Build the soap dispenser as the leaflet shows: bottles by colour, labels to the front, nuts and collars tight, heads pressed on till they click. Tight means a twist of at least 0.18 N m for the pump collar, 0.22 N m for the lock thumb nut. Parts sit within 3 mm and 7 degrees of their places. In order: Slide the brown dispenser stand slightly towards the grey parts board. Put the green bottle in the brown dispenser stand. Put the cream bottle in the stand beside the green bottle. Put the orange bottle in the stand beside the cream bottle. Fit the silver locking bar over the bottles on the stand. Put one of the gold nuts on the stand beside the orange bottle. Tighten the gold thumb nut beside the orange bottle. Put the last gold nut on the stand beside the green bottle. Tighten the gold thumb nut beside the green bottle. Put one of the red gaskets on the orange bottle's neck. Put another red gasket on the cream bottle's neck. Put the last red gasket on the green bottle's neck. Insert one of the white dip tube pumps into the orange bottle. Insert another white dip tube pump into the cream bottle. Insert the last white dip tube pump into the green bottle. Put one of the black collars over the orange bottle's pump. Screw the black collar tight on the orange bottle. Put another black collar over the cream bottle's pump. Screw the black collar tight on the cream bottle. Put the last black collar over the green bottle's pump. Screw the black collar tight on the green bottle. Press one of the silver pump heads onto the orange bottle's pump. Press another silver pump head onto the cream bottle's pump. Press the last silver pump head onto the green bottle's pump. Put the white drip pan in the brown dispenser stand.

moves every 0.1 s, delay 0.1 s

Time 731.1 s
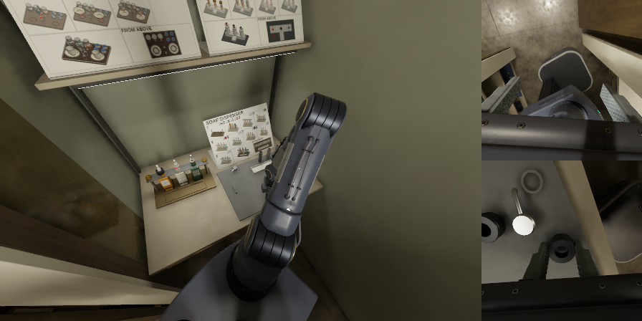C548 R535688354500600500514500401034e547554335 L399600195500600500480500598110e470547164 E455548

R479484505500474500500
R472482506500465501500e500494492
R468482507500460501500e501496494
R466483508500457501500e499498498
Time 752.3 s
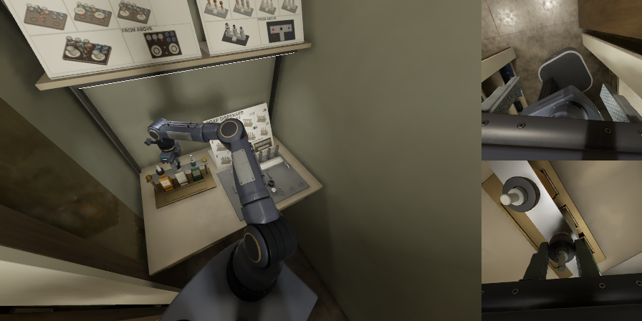C548 R418657379500600500515500599034e493589359 L399600195500600500480500598110e470547164 E455548

R500500500500562500500
R500500500500563500500e497494497
R500500501500563500500
R500500501500562500500
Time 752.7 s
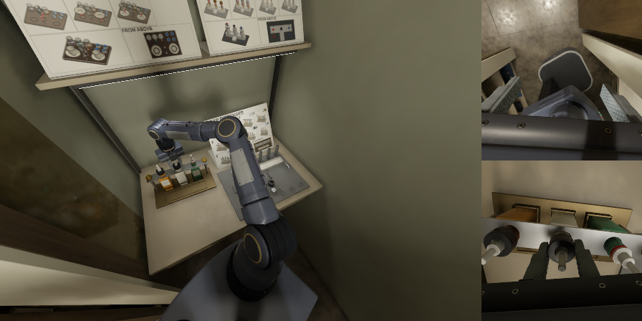C548 R418658379500600500585500552034e492586357 L399600195500600500480500598110e470547164 E455548

R501500501500563500500e497493496
R501500501500561500500
R501500501500561500500
R501500501500563500500e496493495
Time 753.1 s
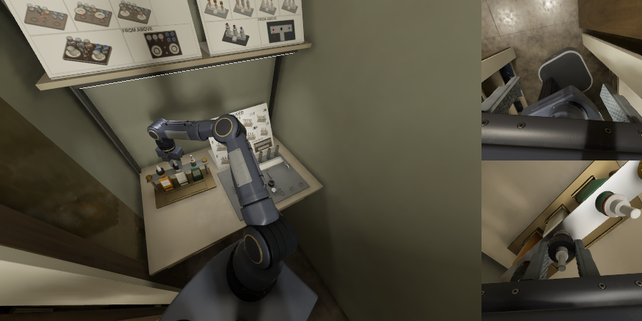C548 R418658379500600500594500467034e491582355 L399600195500600500480500598110e471547164 E455548

R501500501500562500500
R501500501500561500500
R502500500500554500500e496493495
R502500500500545500514
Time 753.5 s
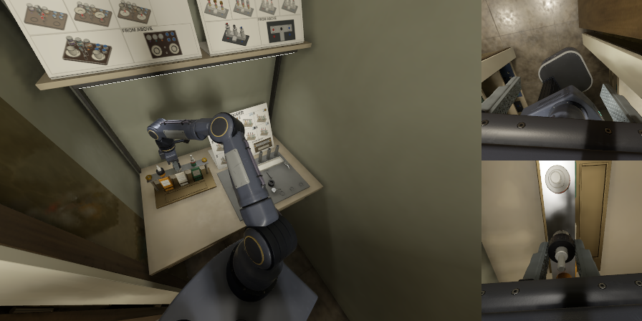C548 R417658379499600500537500407034e489579353 L399600195500600500480500598110e471547164 E455548

R502500500500527500509
R502500500500511499500
hold
R502499500500500500500
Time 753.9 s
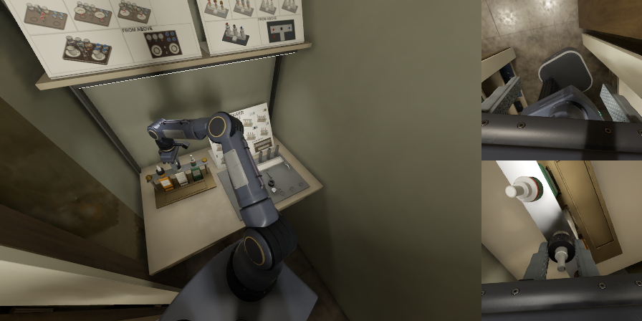C548 R418658379500600500505500400041e488577351 L399600195500600500480500598110e471547164 E455548

hold
hold
hold
R500500499500483500500
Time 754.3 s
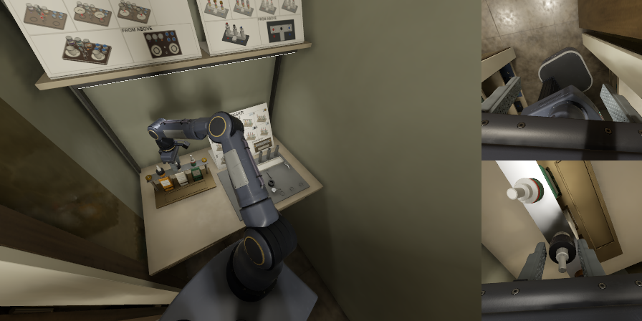C548 R418658379500600500505500400043e488577351 L399600195500600500480500598110e471547164 E455548

R500500499500465500500e503507505
R501499500500451500500
R501499500500443500500
R501499499500439500500e504510506
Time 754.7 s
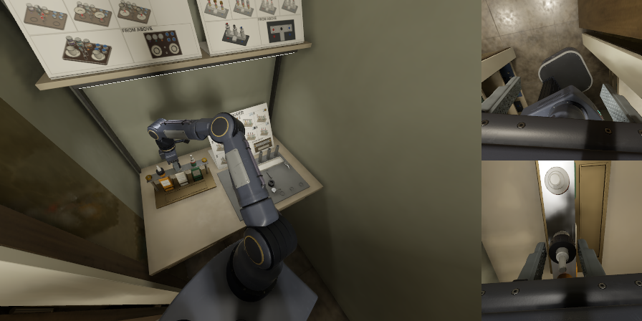C548 R418658379500600500554500416043e489579353 L399600195500600500480500598110e471547164 E455548

R501500499500439500500
R501500500500438500500
R501499500500438500500e503509506
R501499499500437500500
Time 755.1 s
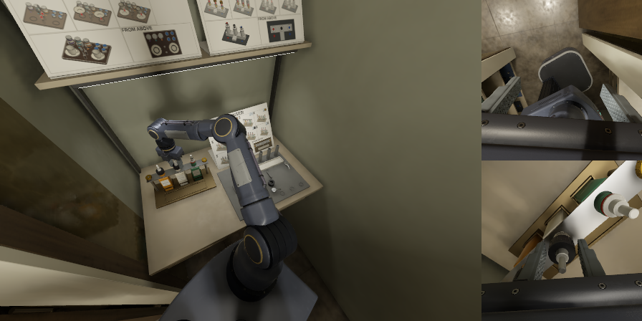C548 R418657379500600500599500486043e490582355 L399600195500600500480500598110e471547164 E455548

R501499499500437501500
R501500499500438500500e503509504
R500499499500438500500
R500500500500439500500
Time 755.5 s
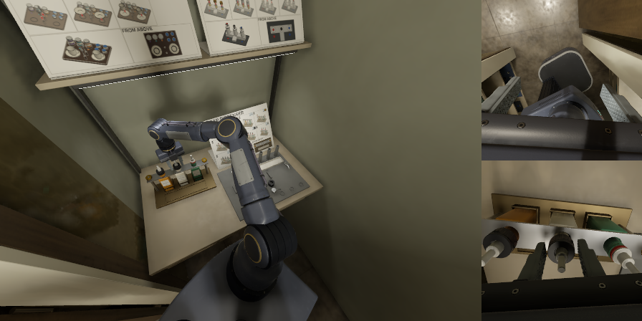C548 R418658379500600500574500567043e492585357 L399600195500600500480500598110e471547164 E455548

R501499500500437500500e502509504
R501499499500437500500
R501499499500438500500
R501499500500438500500e502509503
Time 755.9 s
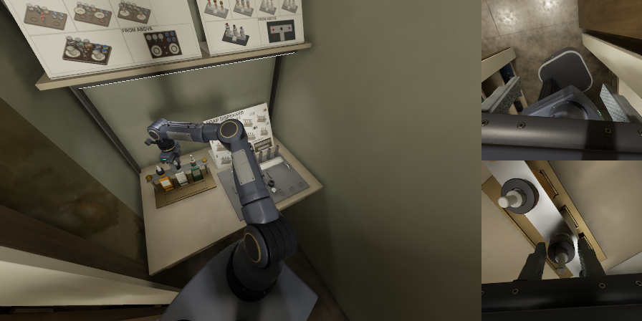C548 R418658379500600500485500599043e493589359 L399600195500600500480500598110e471547164 E455548

R501500500500437501500
R501500500500439501500
R501499499500439500500
R500499499501438500500e500507502
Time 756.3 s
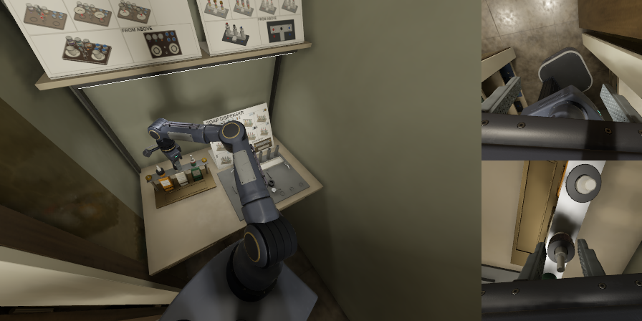C548 R418658379500600500421500561043e493592360 L399600195500600500480500598110e471547164 E455548

R500499499500438501500
R501500500500446500500
R501499500500455500460
R500499499500473500460e500505501
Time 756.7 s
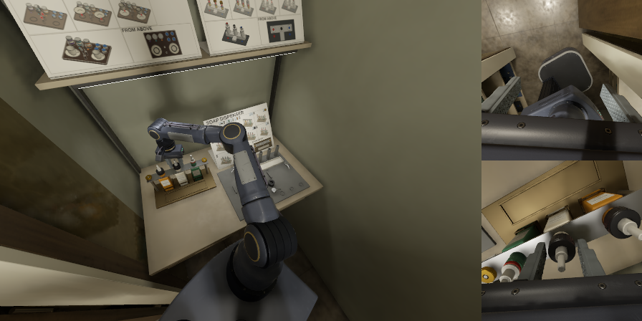C548 R418658379500600500401500484043e494594360 L399600195500600500480500598110e471547164 E455548

R501499499500489500460
hold
R501499499501500500490
R501499499500500500490
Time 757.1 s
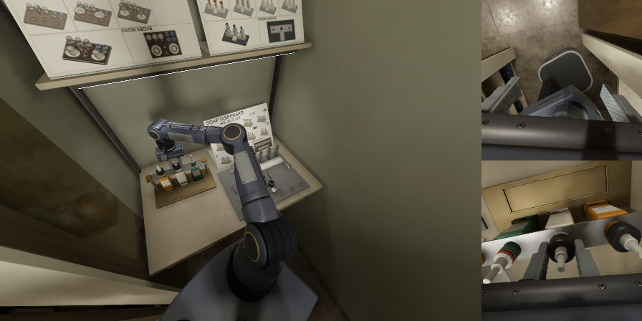C548 R418658379500600500405500468034e494595361 L399600195500600500480500598110e471547164 E455548

R501499500500500500490
hold
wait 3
R501499499500517500500
R501500499500535500500
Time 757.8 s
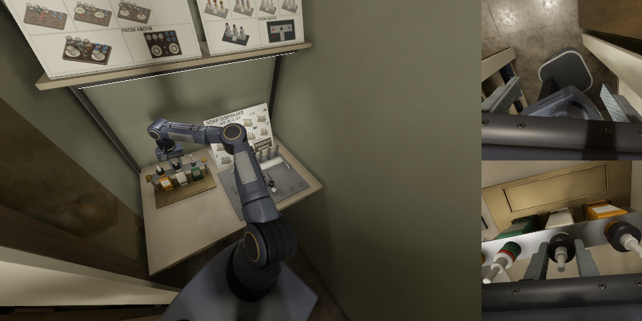C548 R418658379500600500405500470034e494595361 L399600195500600500480500598110e471547164 E455548

R501500499500550500500e499496499
R501500499500557500500
R501500499500562500500
R500500499500563500500e498496498
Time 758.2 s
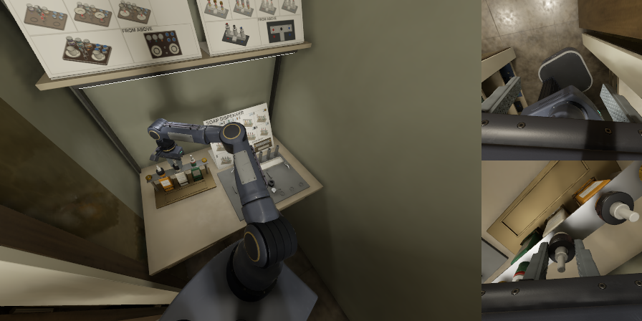C548 R418658379500600500404500529034e494593360 L399600195500600500480500598110e471547164 E455548

R500500499500561500500
R500500500500562500500
R500500500500561500500e498494497
R500500500500562500500
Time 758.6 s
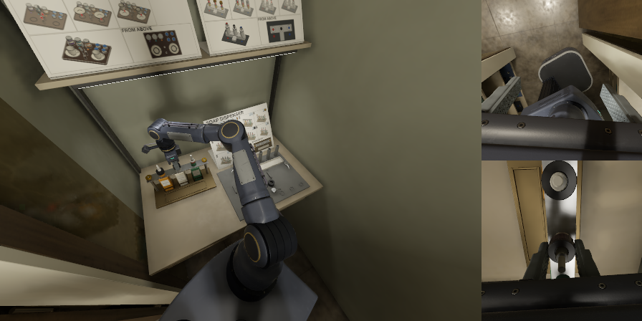C548 R418658379500600500472500596034e493590359 L399600195500600500480500598110e470547164 E455548

R500500500500562500500
R500500500500562500500e498494497
R500500500500561500500
R500500500500561500500
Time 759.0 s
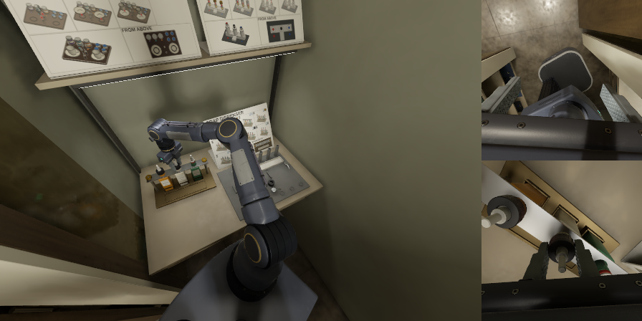C548 R418658379500600500547500588034e492587358 L399600195500600500480500598110e470547164 E455548

R500500500500561500500e497494497
R500500501500562500500
R501500501500563500500
R501500501500561500500e497493496
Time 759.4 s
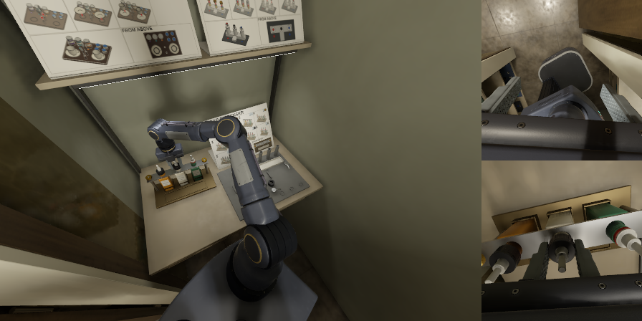C548 R418658379500600500598500521034e491584356 L399600195500600500480500598110e470547164 E455548

R501500501500562500500
R501500500500563500500
R500499499500564500500e497492494
R500499499500563500490
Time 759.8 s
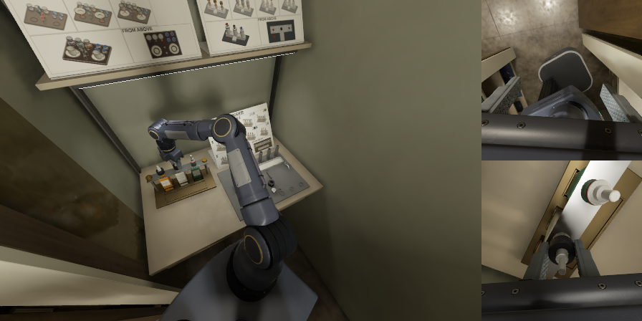C548 R418658379500600500580500440034e489581354 L399600195500600500480500598110e470547164 E455548

R500499500500557500490
R501499500501546500490e497494496
R500499500500529500490
hold
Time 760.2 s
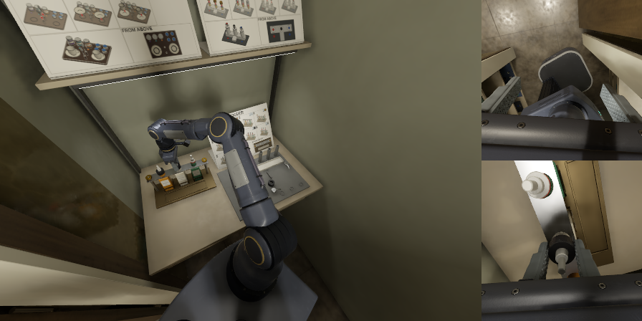C548 R418658379500600500515500401035e488578352 L399600195500600500480500598110e470547164 E455548

hold
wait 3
R501499500501501500515
R501499500501501500512
hold
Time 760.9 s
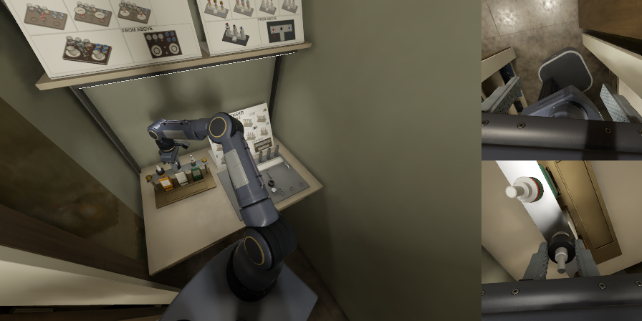C548 R418658379500600500505500400034e488578352 L399600195500600500480500598110e471547164 E455548

hold
hold
hold
R501496499
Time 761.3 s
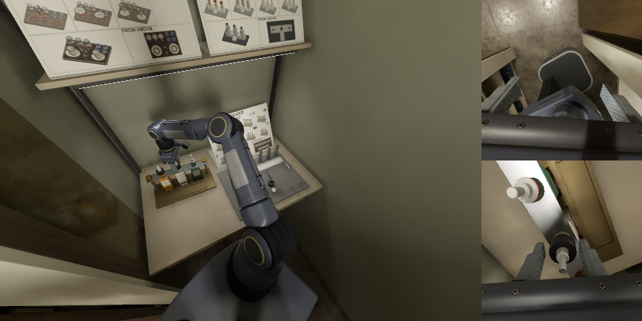C548 R418658379500600501505501400046e488578352 L399600195500600500480500598110e471547164 E455548

R501490499
R503484498
R506480498500499501500
R516484494500495500510
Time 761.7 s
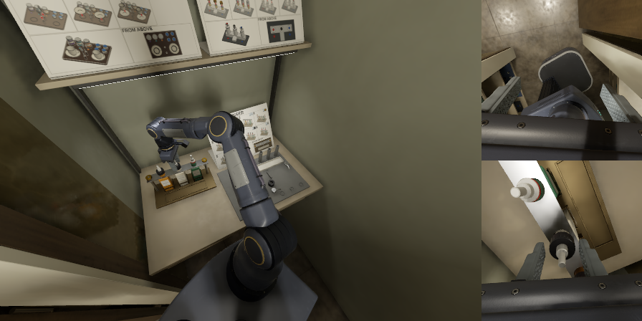C548 R418655379500600501505501400046e489576351 L399600195500600500480500598110e471547164 E455548

R530493490500490500500
R544502486499486500500
R555508484499483500500e549481500
R560511484500481500500e550483497
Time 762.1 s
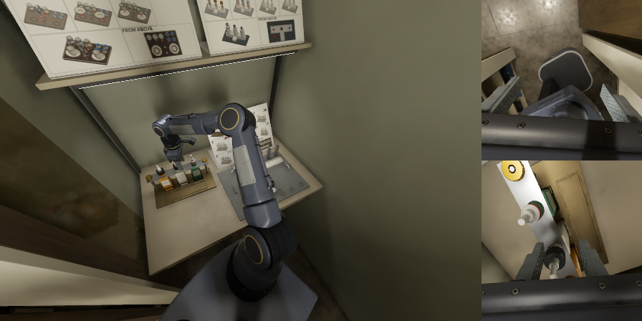C548 R429652376500600501517501401055e499569350 L399600195500600500480500598110e471547164 E455548

R561513487500480500500e549484494
R562513490500480500500e546485491
R563513493499480500500e544487489
R562513496499480500500e541490487
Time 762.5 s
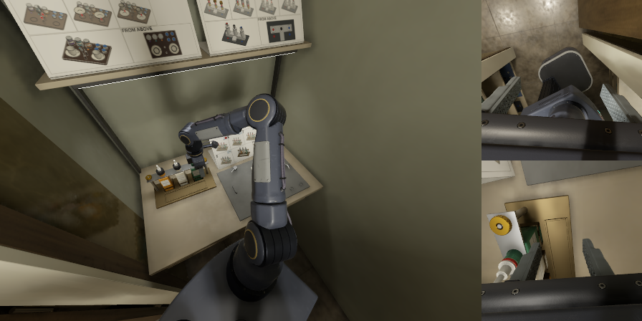C548 R454657371499600501544501410056e520562348 L399600195500600500480500598110e470547164 E455548

R564514498500479500500e540491485
R562514500500480500500e536493485
R563514501500480499500e534494484
R563514502500480499500e532495484
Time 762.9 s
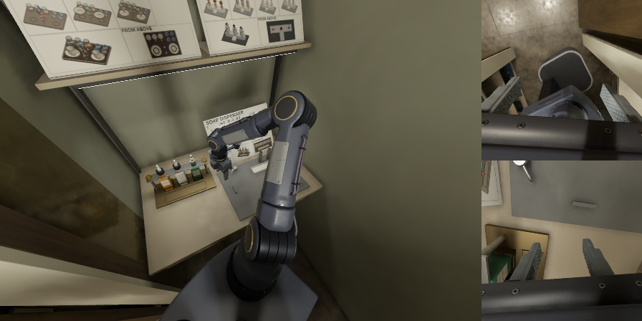C548 R482663371499600500570501429056e539557341 L399600195500600500480500598110e470547164 E455548

R562513503500480500500e530497484
R562513504500480500500e528498484
R563514504500480500500e527501485
R561513503500480499500e526503486
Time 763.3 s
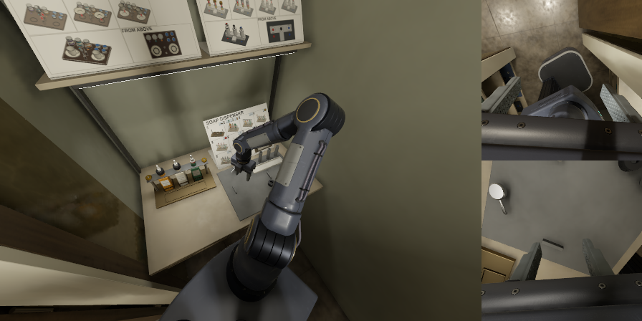C548 R505669373499600500586501448056e549556336 L399600195500600500480500598110e470547164 E455548

R562513504500480499500
R558513504500481500500
R551511503500483500500
R539508502500487500500
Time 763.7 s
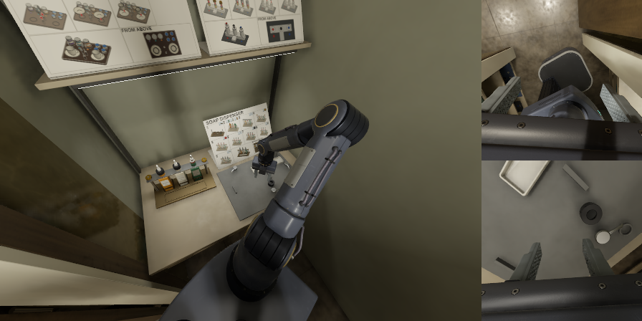C548 R532675375499600500597501476056e561559330 L399600195500600500480500598110e470547164 E455548

R527506501501491499500
R514503501501495499500
hold
hold
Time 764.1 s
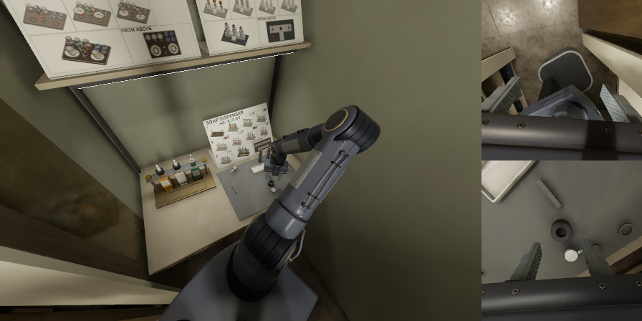C548 R541677376500600501599501487056e564560329 L399600195500600500480500598110e470547164 E455548

hold
R500499499
R500500500
R500503501
R499508503
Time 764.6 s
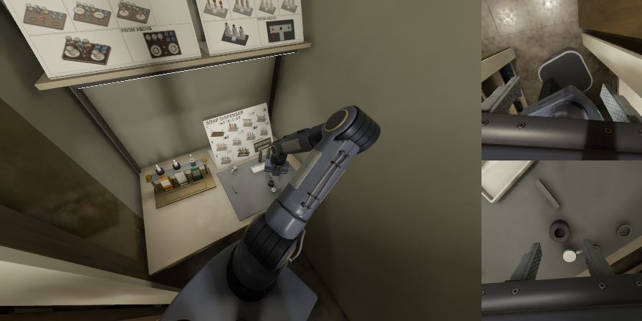C548 R542677376500600501599500488056e564560329 L399600195500600500480500598110e470547164 E455548

R498515503499500500500
R498521503
R499523502e506519513
R500521501
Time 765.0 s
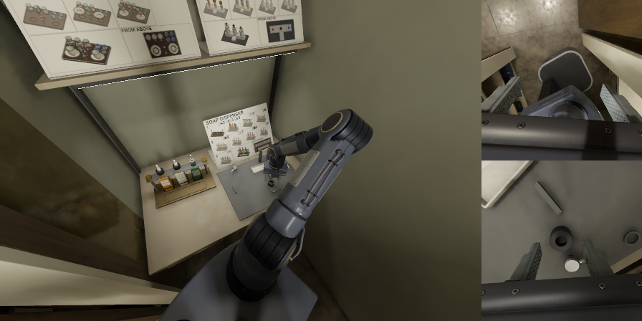C548 R541685377500600499599500488056e566566334 L399600195500600500480500598110e470547164 E455548

R500515500
R500509499
R500504499
hold
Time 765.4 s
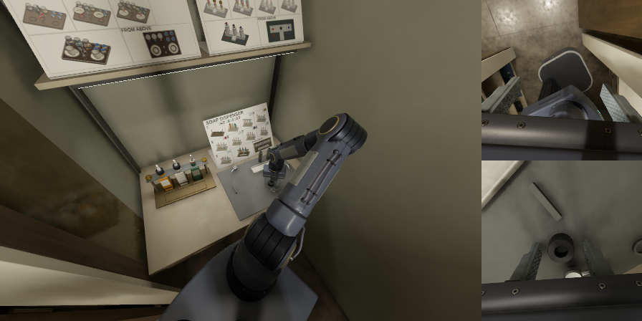C548 R541690377500600499599500488056e566569336 L399600195500600500480500598110e470547164 E455548

hold
R500499500500500500460
R500500500500500500460
R499500499500500500460
hold
R500499499500500500460
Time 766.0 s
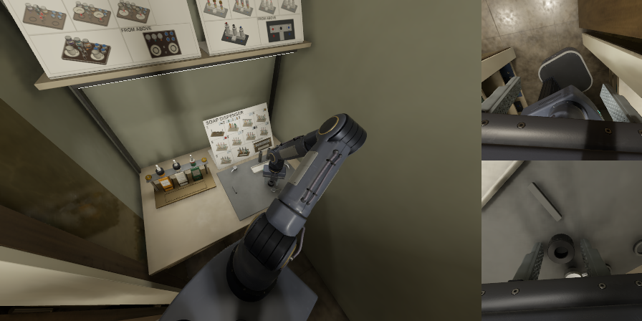C548 R541690377500600499599500488044e566570337 L399600195500600500480500598110e470547164 E455548

R500499500500500500464
R500499500
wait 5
R499500500
hold
hold
hold
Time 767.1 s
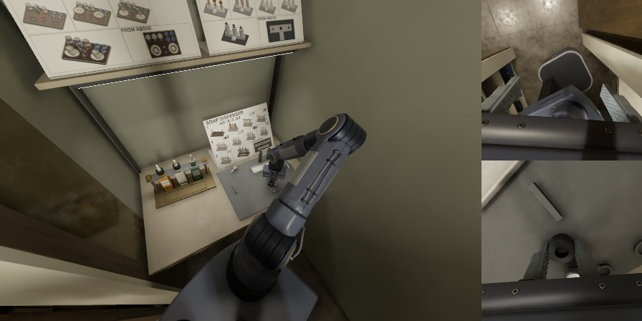C548 R541690378500600499599500488034e566570337 L399600195500600500480500598110e470547164 E455548

R499494499
R498489499500499500500
R494484500500493500500
R487483501500486500500
R478481502500477500500
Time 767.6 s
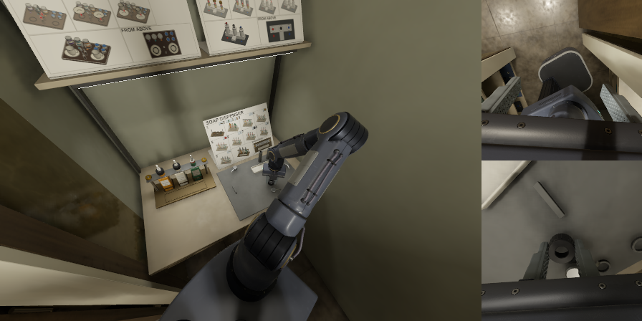C548 R540687378500600499600500491034e566567335 L399600195500600500480500598110e470547164 E455548

R469480503500470500500e495495501
R464480504500465500500e495498503
R461480504500461500500e494500506
R461481504500460501500e493501507
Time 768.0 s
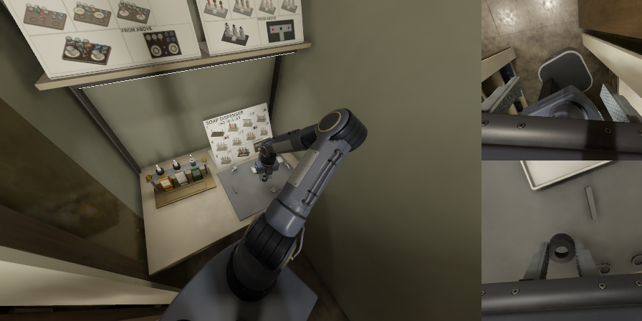C548 R529679379500600500595500530034e563565335 L399600195500600500480500598110e470547164 E455548

R461481504500460501500e492503509
R461482505500461500500e492505511
R460481504500460500500e491507513
R461482504500460500500e490507514
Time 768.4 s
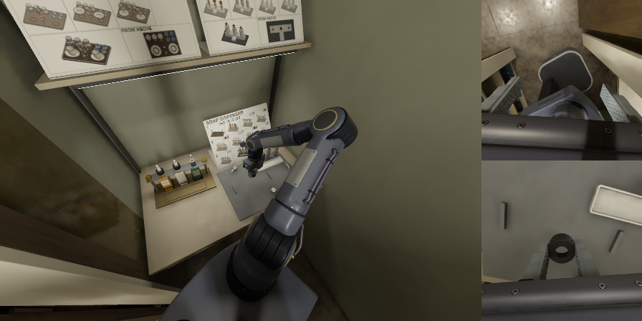C548 R513671381500600500564500577034e560566339 L399600195500600500480500598110e470547164 E455548

R461482504500460501500e488508514
R460482504500460501500e487510515
R460482504500460500500e485511516
R460482504501460500500e483511517
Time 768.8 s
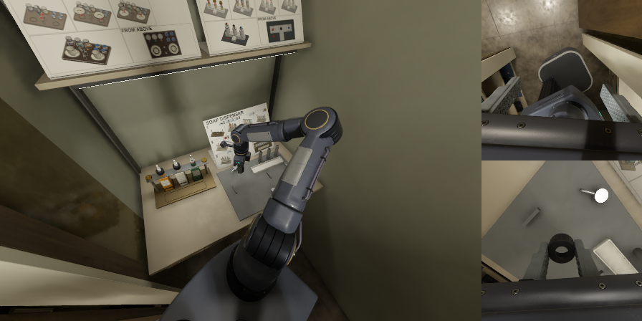C548 R497664382500600499513501599034e555570345 L399600195500600500480500598110e470547164 E455548

R460482504500459500500e481511517
R462482503500460500500e480512517
R461481503500460500500e478512517
R461482504500461501500e477511515
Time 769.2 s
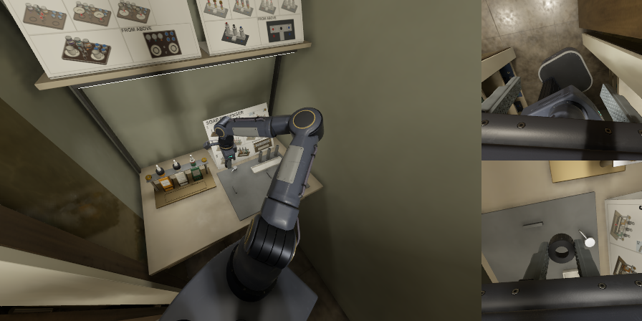C548 R480656383501600500456501590034e547575352 L399600195500600500480500598110e470547164 E455548

R461482504500460501500e473512515
R461482503501460500500e471512514
R461482503501460500500
R460482504501459501500
